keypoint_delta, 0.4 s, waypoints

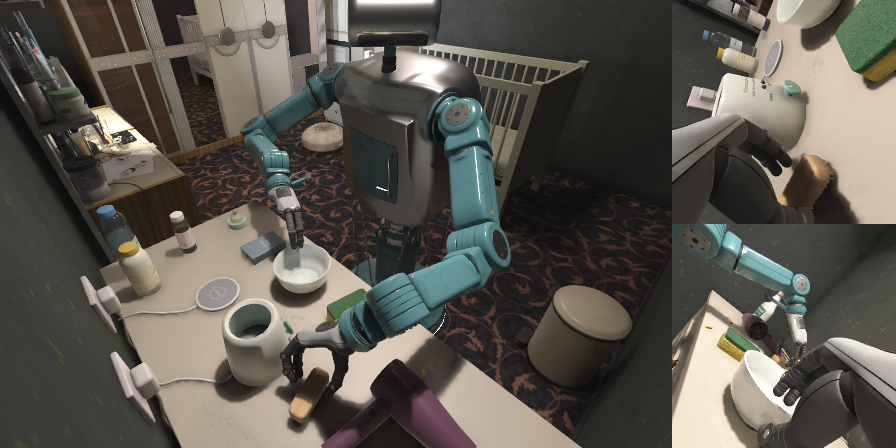R -111 532 626, 13 87 -47, 23 -49 -84, 32, tips 15 23 124, 21 70 125, 4 70 125. L -54 554 289, -21 91 -37, 88 1 -48, 47, tips 15 -16 124, 21 -78 125, 4 -78 125. Camera 1417, -2 61 79, 100 3 0

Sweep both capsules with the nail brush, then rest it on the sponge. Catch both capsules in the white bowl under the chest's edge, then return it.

R505526485500498496498502504t500500500i500499500m500500500 L500516499504501499496501503t500500500i500500500m500500500
